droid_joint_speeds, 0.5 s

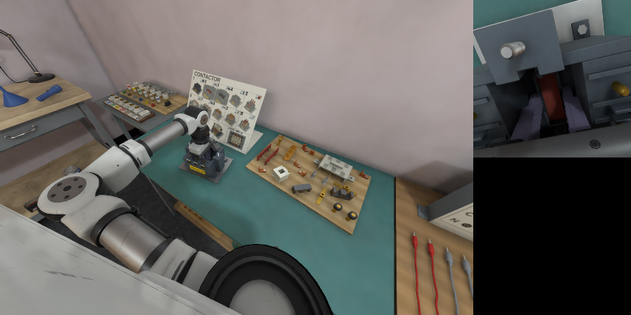R joints -89 95 92 101 85 87 84, 642 315 27, 0 -1 -100, -99 11 0, 28. Torso joints 609. Base. Head 20 47. Camera 245 27 551, 64 23 -73, 34 -94 0

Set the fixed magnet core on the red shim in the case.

[0.00, 0.15, -0.17, -0.04, -0.18, 0.14, 0.03, 0.75, 0.000, 0.000, 0.000, 0.000, 0.00, 0.00]
